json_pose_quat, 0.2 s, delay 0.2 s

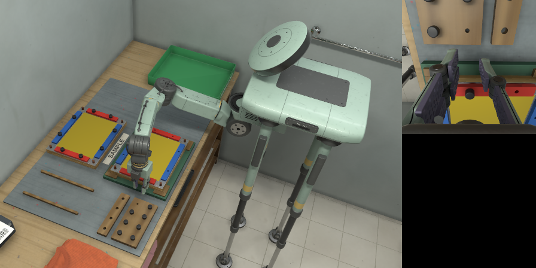R 499 441 102, 0 0 -100, 100 0 0, 28. Base. Camera 57 1330 1457, 17 -67 -72, -94 -34 10
{"arm": {"position": [0.499, 0.441, 0.102], "rotation": [0.000, -0.708, -0.706, 0.002], "gripper": 0.028}, "base": [0.000, 0.000, 0.000]}

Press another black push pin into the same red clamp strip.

{"arm": {"position": [0.496, 0.524, 0.075], "rotation": [0.001, -0.708, -0.706, -0.002]}}
